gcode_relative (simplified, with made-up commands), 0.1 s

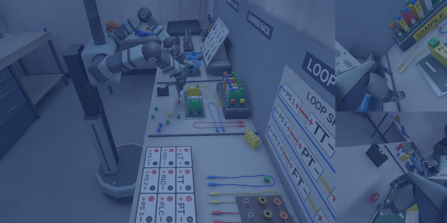R 489 -54 80, 0 0 -100, 8 100 0, 36, tips 13 6 105, 13 72 105, 5 36 62, -8 34 55. L 594 134 126, 0 -2 -100, -99 -11 0, 33, tips 13 -8 104, 12 -70 105, 5 -37 62, -8 -34 55. Base. Camera 342 -1212 796, 4 80 -59, 99 -10 -7

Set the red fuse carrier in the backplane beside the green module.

T1 G91 G1 X0.0 Y0.0 Z0.0 A0.0 B0.0 C0.0 S36.6
T2 G91 G1 X-5.5 Y23.1 Z-0.5 A-0.1 B0.0 C2.4 S33.1
